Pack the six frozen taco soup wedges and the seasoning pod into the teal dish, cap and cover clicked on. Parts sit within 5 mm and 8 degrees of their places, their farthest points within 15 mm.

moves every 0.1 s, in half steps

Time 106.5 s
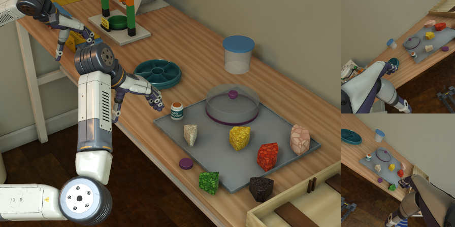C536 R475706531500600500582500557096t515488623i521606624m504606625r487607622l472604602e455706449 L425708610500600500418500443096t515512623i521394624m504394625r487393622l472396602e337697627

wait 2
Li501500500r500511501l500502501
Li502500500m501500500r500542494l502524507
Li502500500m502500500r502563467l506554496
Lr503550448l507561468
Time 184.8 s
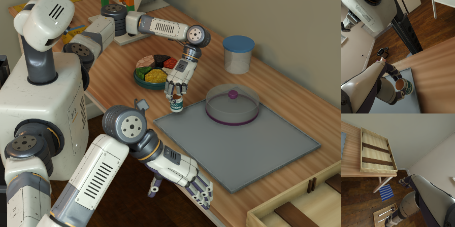C536 R504707455500600500600500491096t515488623i521606624m504606625r487607622l472604602e434708408 L503767636500600501562500578030t515476624i524432626m506430626r490460560l479460554e447717684

L473448596500470500500r500499497l500499498
L467470609498466501500
L468484614498464501500
L468494616500462500500r499499499l500499499
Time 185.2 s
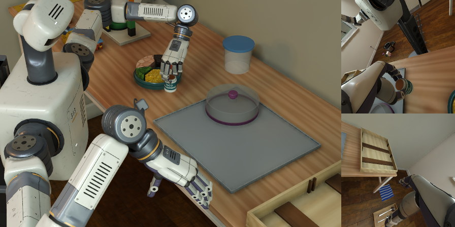C536 R503707455500600500600500491096t515488623i521606624m504606625r487607622l472604602e434708408 L497757656500600500543500590030t515477624i523432625m506430626r490459557l479459552e432710687

L469498615502462499500e437476501
L468500616502462499500t502487498r499499499l500499499
L468500616500464500500m499509497r500498499
L466502618501464502500t502485497i499507499
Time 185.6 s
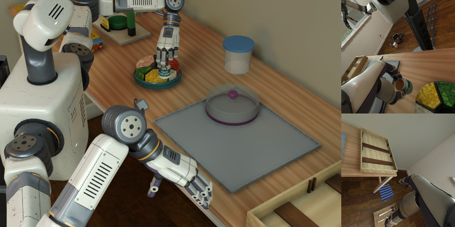C536 R503707455500600500600500491096t515488623i521606624m504606625r487607622l472604602e434708408 L491757678501600499520500598030t515477624i523432625m506430626r490458556l478458551e422705687

L468504614501464502500t501484496
L471506604501466502500i499508498m500510496
L475508589502472499500t501483496
L482510564502480499500
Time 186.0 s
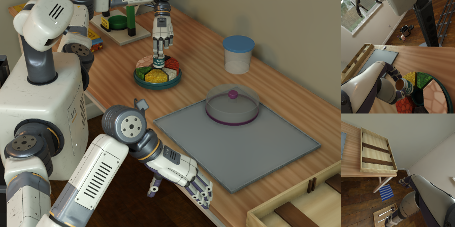C536 R503707455500600500600500491096t515488623i521606624m504606625r487607622l472604602e434708408 L486758698500600499498501600030t515476624i523432625m506430626r490457556l478458551e419704687

L487510541502486499500
L494508519
hold
hold
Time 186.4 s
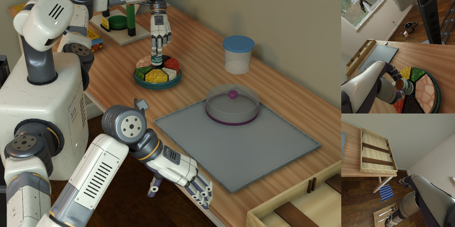C536 R503707455500600500600500491096t515488623i521606624m504606625r487607622l472604602e434708408 L484760703500600500492500600030t515476624i523432625m506430626r490457556l478458551e418704687

L502500499
hold
L502508499
L503524498
L505538497
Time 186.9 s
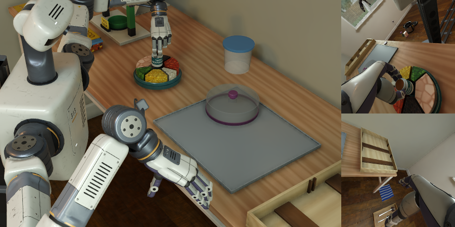C536 R503707455500600500600500491096t515488623i521606624m504606625r487607622l472604602e434708408 L485762703501600500492500600030t515476624i523432625m506430626r490457556l478458551e419704687

L503544498
L502542499
L498538501
L500530500
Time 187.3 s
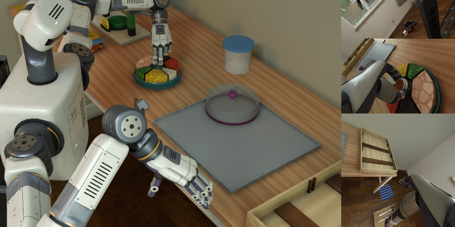C536 R503707455500600500600500491096t515488623i521606624m504606625r487607622l472604602e434708408 L485770703500600500492500600030t515476624i523432625m506430626r490457556l478458551e420705687

L500524500
L500514500
L500506500
hold
hold
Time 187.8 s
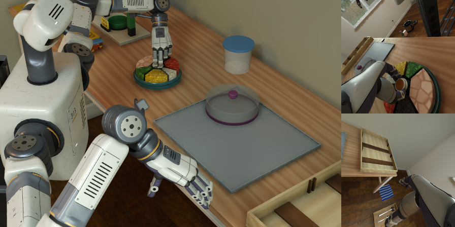C536 R503707455500600500600500491096t515488623i521606624m504606625r487607622l472604602e434708408 L485772703500600500492500600030t515476624i523432625m506430626r490457556l478458551e421705687

Lt500491498i500504499m500505498
Lt499500500i500501500m500501500
Lt500502500i500498500m500498500
Lt500504500i500496500m500496500
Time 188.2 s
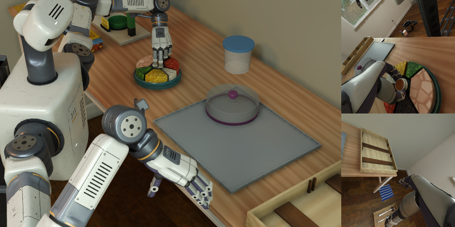C536 R503707455500600500600500491096t515488623i521606624m504606625r487607622l472604602e434708408 L485772703500600500492500600034t515478624i524430626m506429626r490457556l478458551e421705687

Lm500496500
Lt500502500i500497500r500501501l500500501
Lr500502504l501502503
Lt500499500r500501503l501503504
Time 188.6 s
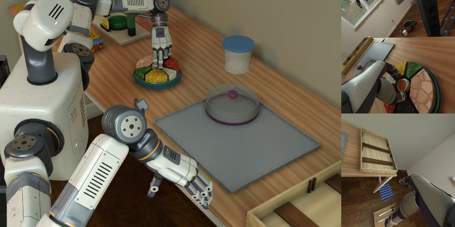C536 R503707455500600500600500491096t515488623i521606624m504606625r487607622l472604602e434708408 L485772703500600500492500600039t515481624i524427625m506426626r490458558l478459553e421705687

L500492497t500499500r500501506l500501504
L500478493r500501505l500501503
L506468471500498500500r500500504
L513466436500496500500r500500502l500500502
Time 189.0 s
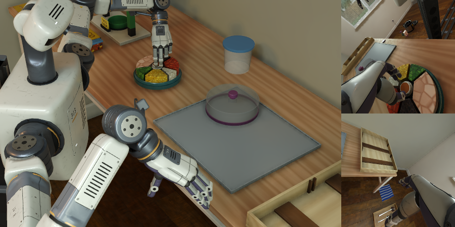C536 R503707455500600500600500491096t515488623i521606624m504606625r487607622l472604602e434708408 L486768700500600500491500600038t515480624i524427626m506426626r490459564l478461557e419704687

L519472403500494500500r500500502l501500502
L523480385500494500500
L524488379498494501500l501500502
L524496379498494501500
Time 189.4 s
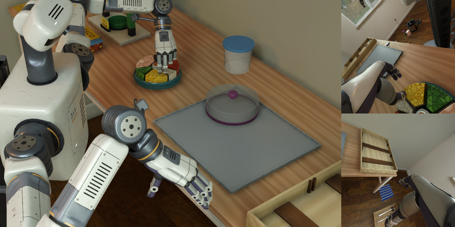C536 R503707455500600500600500491096t515488623i521606624m504606625r487607622l472604602e434708408 L490765679500600501487499599038t515480624i524427626m506426626r490459565l479461559e414701686

L525500377497492500500l500500501
L525500377499492498500
L526500378499492498500
L524500379500492500500
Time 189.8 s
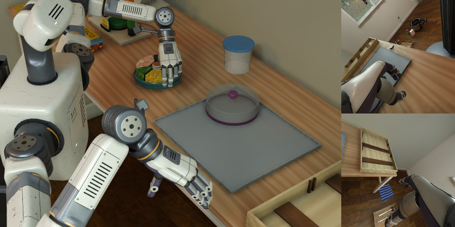C536 R503707455500600500600500491096t515488623i521606624m504606625r487607622l472604602e434708408 L494765659500600501483499599038t515480624i524427626m506426626r490459565l479461560e414701686

L524500379
L524500379499494498500
L526500381499494498500
L525500377499492498500
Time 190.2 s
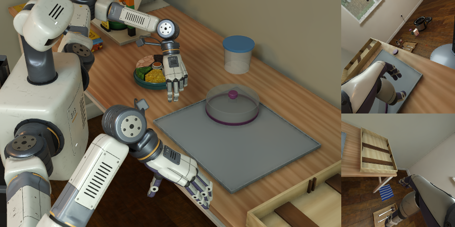C536 R503707455500600500600500491096t515488623i521606624m504606625r487607622l472604602e434708408 L498765636500600501479499598038t515480624i524427626m506426626r490459565l479461560e421704687

L525500377498492501500
L525500377498492501500
L526500378497492500500
L524500379499492498500
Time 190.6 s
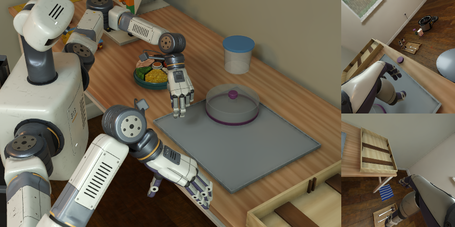C536 R503707455500600500600500491096t515488623i521606624m504606625r487607622l472604602e434708408 L503765610500600500474500596038t515480624i524427626m506426626r490459565l479461560e435711687

L524500379499492498500
L524502379500494500500e614552467
L524512379500494500500
L524520379500492500500
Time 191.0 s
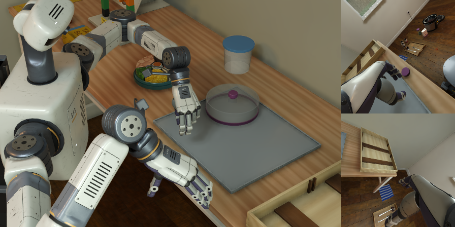C536 R503707455500600500600500491096t515488623i521606624m504606625r487607622l472604602e434707408 L507766588500600501470499595038t515480624i524427626m506426626r490459565l479461560e456721681

L521534389
L518548411499494498500
L511554440
L507548468
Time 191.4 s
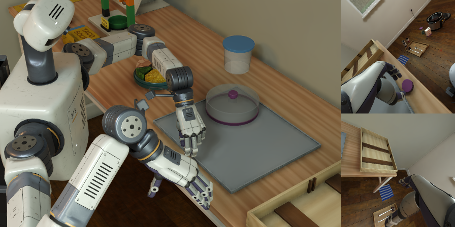C536 R504707455500600500600500491096t515488623i521606624m504606625r487607622l472604602e434708408 L510775572500600500467500594038t515480624i524427626m506426626r490459565l479461560e471731671

L502532489500498500500
L500516497
hold
hold
hold
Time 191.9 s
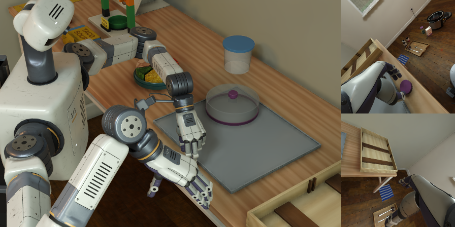C536 R503707455500600500600500491096t515488623i521606624m504606625r487607622l472604602e434708408 L511778571500600500466500594038t515480624i524427626m506426626r490459565l479461560e472733670

L498514501t500510500i500490500m500491500
L498528501
L498540501
L500538500
